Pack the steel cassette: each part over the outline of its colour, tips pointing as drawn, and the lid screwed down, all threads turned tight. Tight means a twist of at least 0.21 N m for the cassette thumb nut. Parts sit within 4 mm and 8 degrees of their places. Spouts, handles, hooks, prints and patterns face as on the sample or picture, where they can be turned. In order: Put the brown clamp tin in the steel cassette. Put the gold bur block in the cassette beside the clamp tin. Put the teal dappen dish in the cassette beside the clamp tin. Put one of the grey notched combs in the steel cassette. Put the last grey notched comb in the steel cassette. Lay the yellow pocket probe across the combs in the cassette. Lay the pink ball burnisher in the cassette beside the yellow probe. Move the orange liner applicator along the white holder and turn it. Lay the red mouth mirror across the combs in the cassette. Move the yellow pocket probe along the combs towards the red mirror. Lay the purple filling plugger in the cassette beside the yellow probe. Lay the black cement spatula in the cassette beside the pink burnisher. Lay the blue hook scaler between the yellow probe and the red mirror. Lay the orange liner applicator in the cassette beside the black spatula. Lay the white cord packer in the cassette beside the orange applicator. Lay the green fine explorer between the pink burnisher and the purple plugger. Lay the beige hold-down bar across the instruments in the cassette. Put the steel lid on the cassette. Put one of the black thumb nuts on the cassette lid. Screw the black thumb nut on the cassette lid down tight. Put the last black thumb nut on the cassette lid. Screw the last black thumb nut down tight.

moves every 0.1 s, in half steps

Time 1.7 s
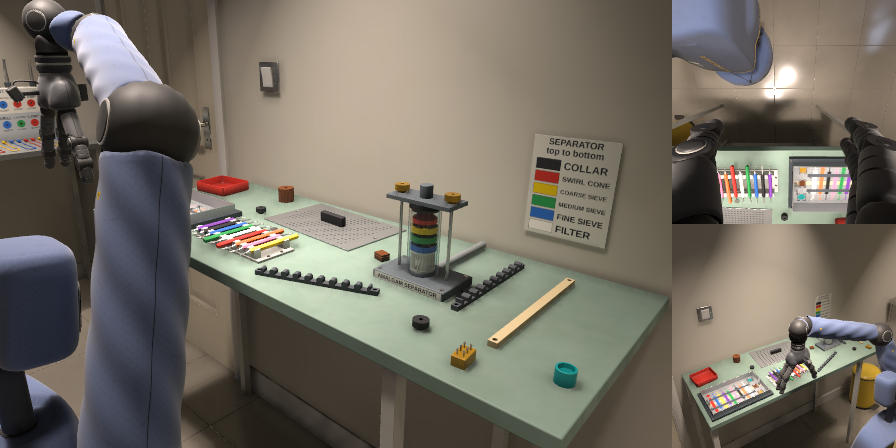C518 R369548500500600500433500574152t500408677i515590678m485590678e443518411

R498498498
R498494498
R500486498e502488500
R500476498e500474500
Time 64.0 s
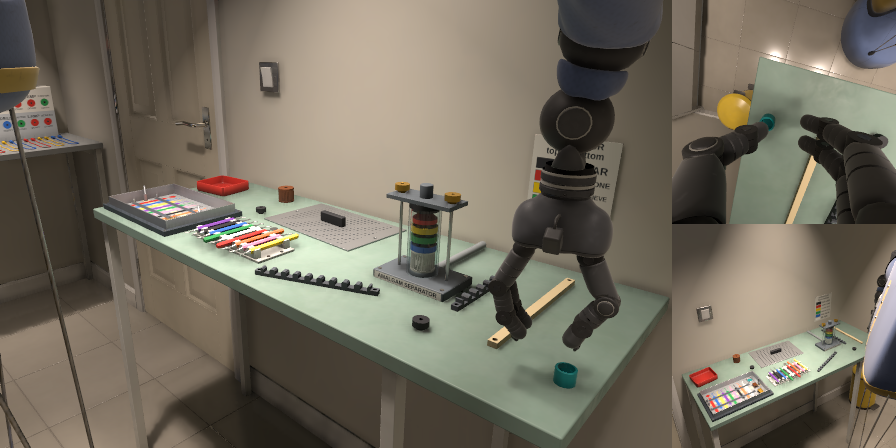C518 R570579398500600500416500555040t500468677i515530678m485531678e526436316

R531510471
R513504487
R502498498
hold
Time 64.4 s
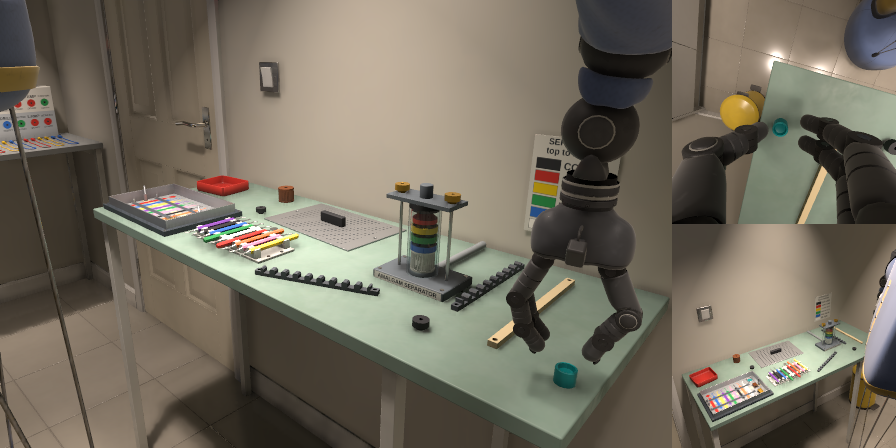C518 R573581395500600500416500554040t500468677i515531678m485531678e525435316

hold
hold
hold
R498498504
R499498506
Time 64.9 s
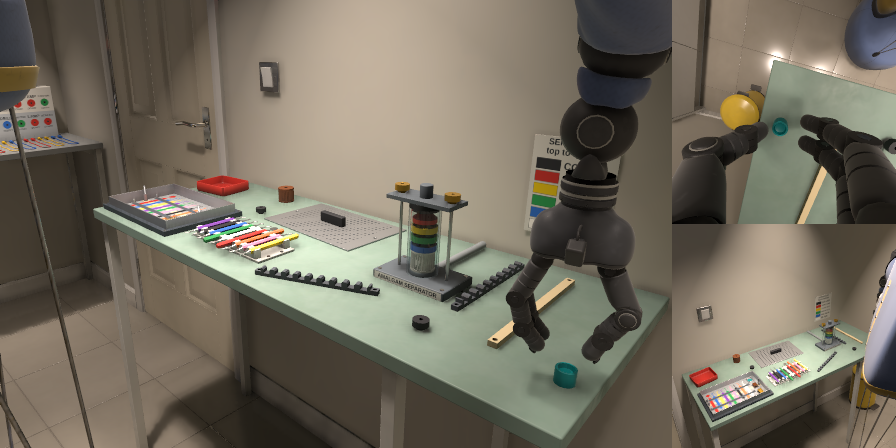C518 R573581395500600500416500554040t500468677i515531678m485531678e526435316

hold
hold
R498498502
R502506504500494500500
R507516507500488500500
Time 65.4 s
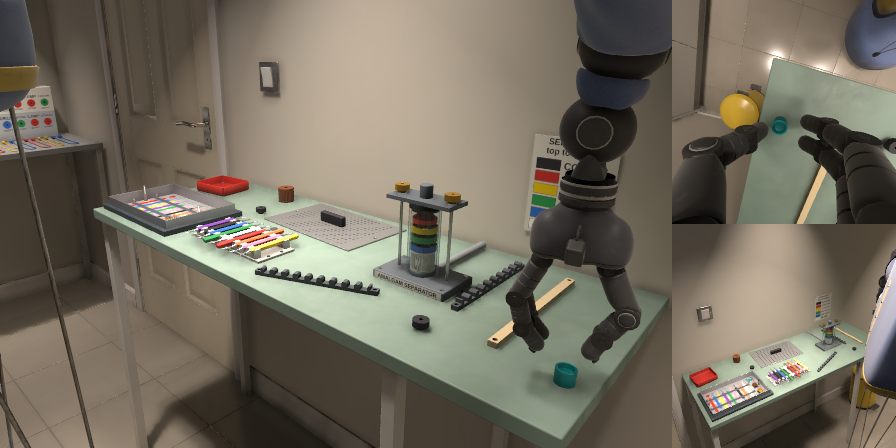C518 R574581396500600500415500553040t500468677i515531678m485531678e526435317

R509526511500484500500e517516524
R507530511500484500500e519516528
R505526510502488500500
R500520504
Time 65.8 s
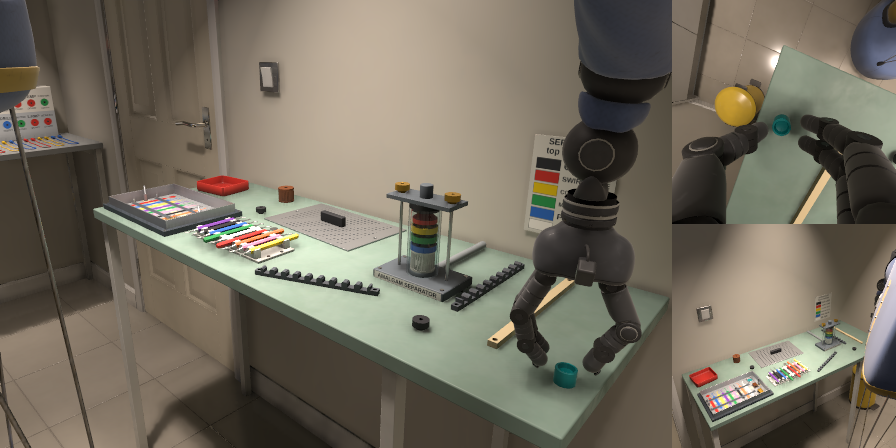C518 R576588398500600500410500544040t500468677i515531678m485531678e529437321

R498516502500498498500
R498514500
R498506500500500500500
hold
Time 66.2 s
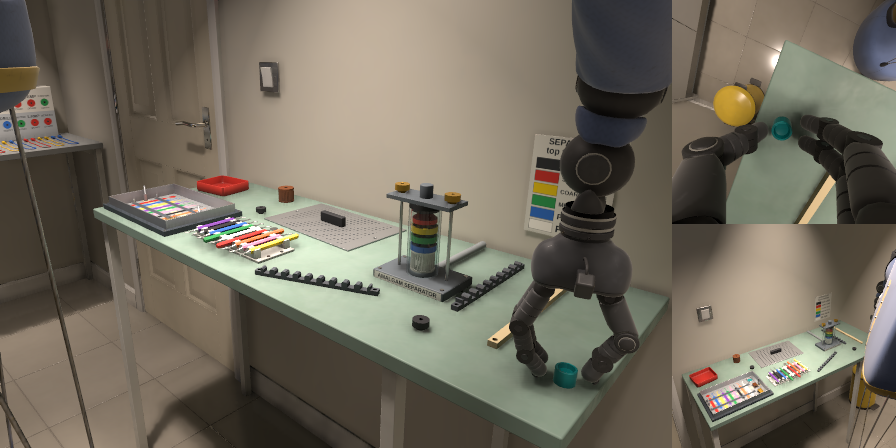C518 R576591398500600500410500543040t500468677i515531678m485531678e531438323

R498498500
Rt500505500i500496500m500496500
Ri500495500m500495500
Rt500505500i500495500
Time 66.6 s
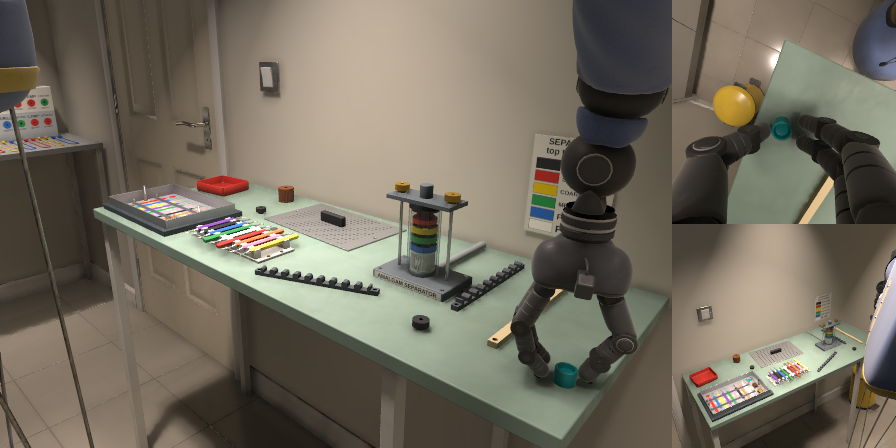C518 R576591398500600500410500543033t500472677i515527678m485527678e531438323

Rt500505500i500495500m500495500
Rt500505500i500495500m500495500
Rt500505500i500495500m500495500
Rt500505500i500495500m500495500
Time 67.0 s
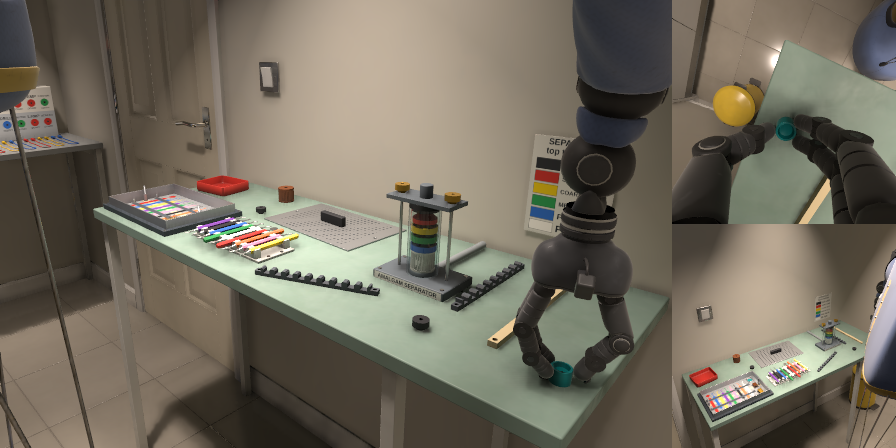C518 R576591398500600500410500543022t500478677i515521678m485522678e531438323

Rt500505500i500495500m500495500
Rt500500499i500499500m500495500
Rt500505498i500497499m500497499
Rt500509496i500494497m500495497
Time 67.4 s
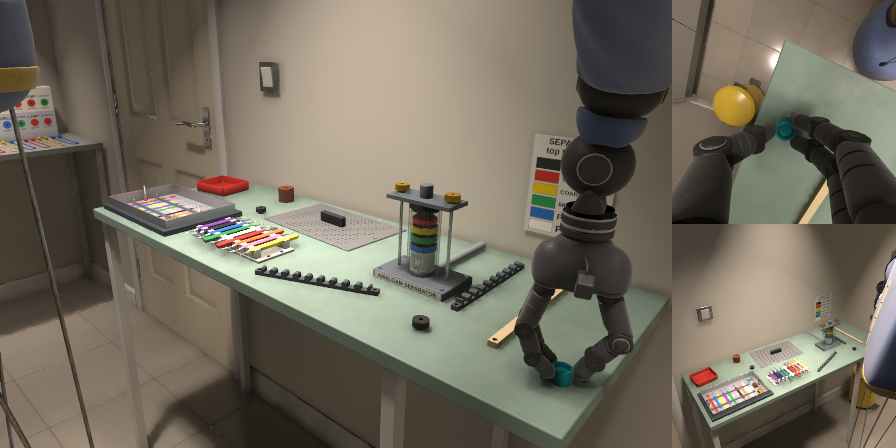C518 R576591398500600500410500543019t500478677i515520678m485519678e530438323

Rt500512496i500492497m500494497
Rt500509497i500494498m500495498
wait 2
Ri500493498m500494498
hold
Rt500509497
hold
Ri500492497
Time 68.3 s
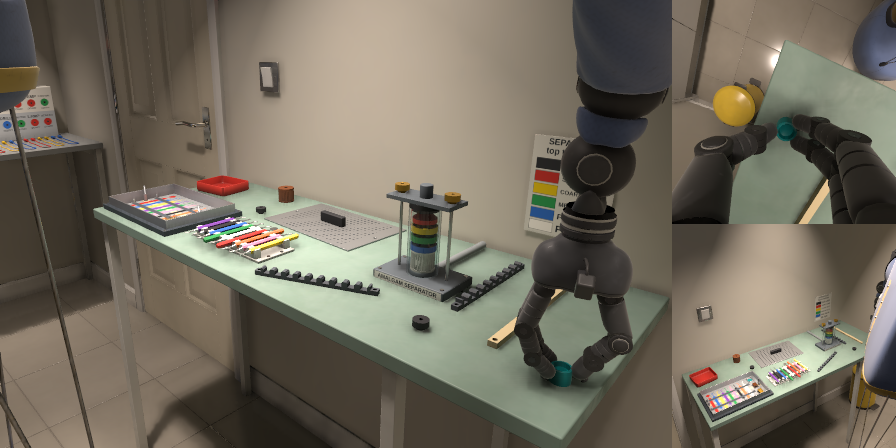C518 R576591398500600500410500543017t500480676i515520678m485520678e531438323

Rm500493498
Rt500510497
R498494500
R498484500t500510496
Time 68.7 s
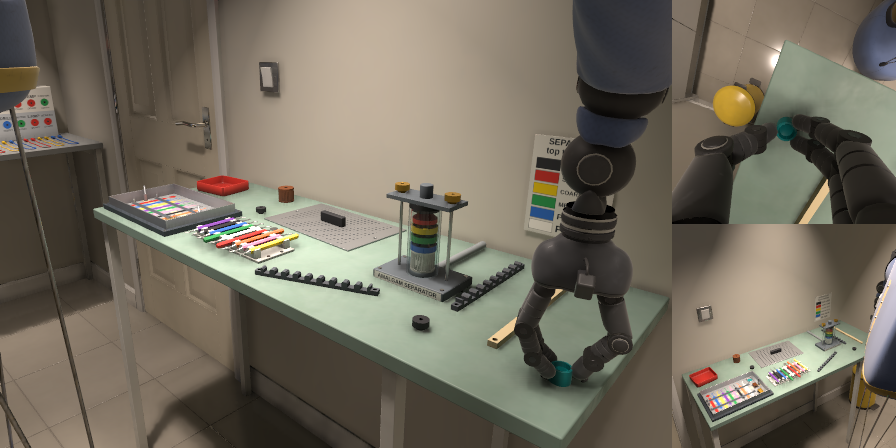C518 R576591398500600500410500543017t500480676i515520678m485519678e530438323

R496474500i500491497e498498496
R489464509t500510496m500492497e498498496
R480458520500498500500e500496500
R468444538500496498500t500511496e502492504
